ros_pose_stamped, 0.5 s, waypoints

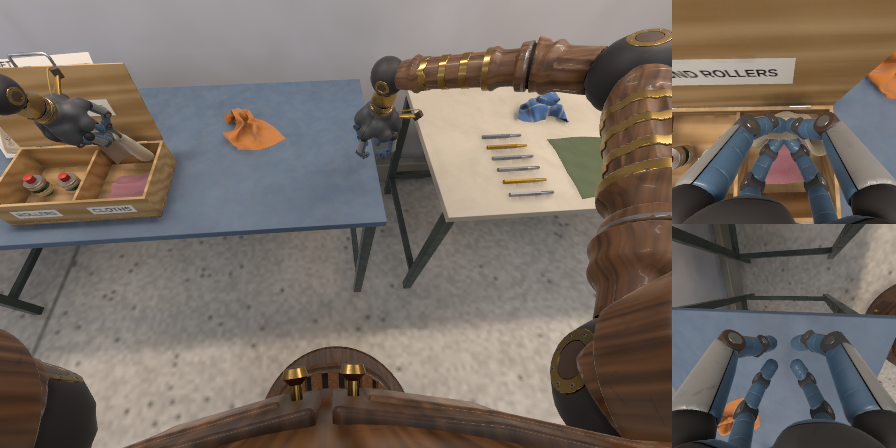R 789 -166 120, 21 0 -98, -69 71 -15, 35, tips 0 -28 179, 27 0 179, 0 27 179, -27 0 179. L 827 636 190, 54 -1 -84, 59 -71 38, 6, tips 0 14 177, 10 4 176, -2 -11 177, -12 -1 176. Base. Camera 106 -2 794, 51 -4 -86, -7 -100 0
right_pose: {position: {x: 0.7888, y: -0.1655, z: 0.1196}, orientation: {x: -0.377, y: 0.920, z: -0.040, w: 0.096}}
right_gripper: {position: 0.0352}
right_thumb: {thumb_x: 0.0000, thumb_y: -0.0275, thumb_z: 0.1787}
right_index: {index_x: 0.0270, index_y: 0.0001, index_z: 0.1788}
right_middle: {middle_x: 0.0003, middle_y: 0.0273, middle_z: 0.1787}
right_ring: {ring_x: -0.0269, ring_y: 0.0001, ring_z: 0.1789}
left_pose: {position: {x: 0.8272, y: 0.6359, z: 0.1902}, orientation: {x: 0.888, y: 0.362, z: 0.261, w: 0.110}}
left_gripper: {position: 0.0060}
left_thumb: {thumb_x: 0.0000, thumb_y: 0.0143, thumb_z: 0.1765}
left_index: {index_x: 0.0103, index_y: 0.0043, index_z: 0.1764}
left_middle: {middle_x: -0.0020, middle_y: -0.0112, middle_z: 0.1766}
left_ring: {ring_x: -0.0119, ring_y: -0.0015, ring_z: 0.1755}
base: {forward: 0.0000, left: 0.0000, turn_left: 0.000}

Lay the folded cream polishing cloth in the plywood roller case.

right_pose: {position: {x: 0.7887, y: -0.1655, z: 0.1197}, orientation: {x: -0.377, y: 0.920, z: -0.039, w: 0.097}}
right_gripper: {position: 0.0353}
right_thumb: {thumb_x: 0.0000, thumb_y: -0.0267, thumb_z: 0.1788}
right_index: {index_x: 0.0274, index_y: 0.0001, index_z: 0.1790}
right_middle: {middle_x: 0.0003, middle_y: 0.0277, middle_z: 0.1788}
right_ring: {ring_x: -0.0273, ring_y: 0.0001, ring_z: 0.1791}
left_pose: {position: {x: 0.8344, y: 0.6349, z: 0.1587}, orientation: {x: 0.889, y: 0.362, z: 0.257, w: 0.110}}
left_gripper: {position: 0.0000}
left_thumb: {thumb_x: 0.0000, thumb_y: -0.0009, thumb_z: 0.1672}
left_index: {index_x: -0.0137, index_y: 0.0001, index_z: 0.1598}
left_middle: {middle_x: -0.0004, middle_y: 0.0138, middle_z: 0.1594}
left_ring: {ring_x: 0.0102, ring_y: 0.0000, ring_z: 0.1602}
